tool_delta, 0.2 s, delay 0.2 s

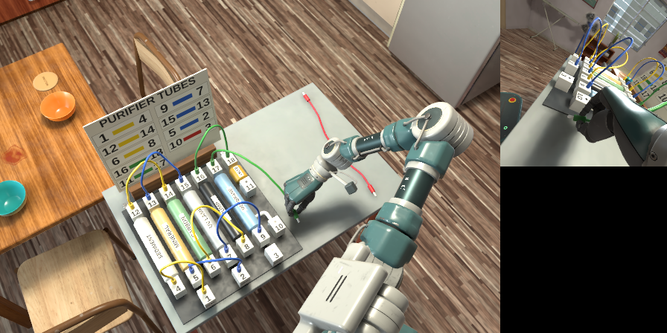R 126 1234 560, -12 97 -21, -88 -20 -42, 0, tips 15 36 123, 16 58 124, 7 45 63, -10 43 56, -22 41 51. Base. Camera 2092, 0 87 50, 100 1 0

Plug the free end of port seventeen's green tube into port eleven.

R473509454493475475499t502520492i503480492m500500500r500500500l500500500 B500500500
